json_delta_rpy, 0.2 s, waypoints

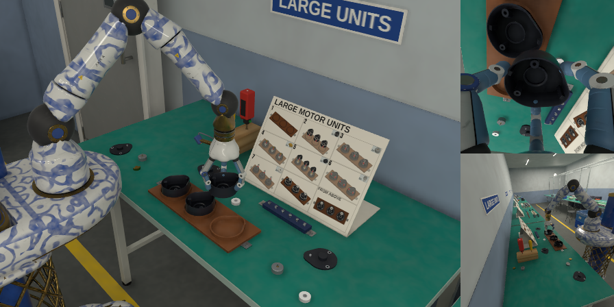R 443 -224 112, 0 1 -100, 97 -26 -1, 78, tips 0 -51 147, 40 20 146, -41 21 146. Base. Camera -310 -1037 871, 59 62 -51, 73 -69 1

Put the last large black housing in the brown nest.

{"arm": {"position": {"x": 0.2, "y": 0.6, "z": 0.2}, "rotation": {"roll": -0.1, "pitch": 0.0, "yaw": 0.0}, "grip": 0.44, "thumb": {"thumb_x": 0.0, "thumb_y": 21.3, "thumb_z": -3.2}, "index": {"index_x": -25.5, "index_y": -15.3, "index_z": -7.2}, "middle": {"middle_x": 27.4, "middle_y": -17.0, "middle_z": -8.1}}, "base": {"forward": -7.1, "left": -14.9, "turn_left": 0.0}}
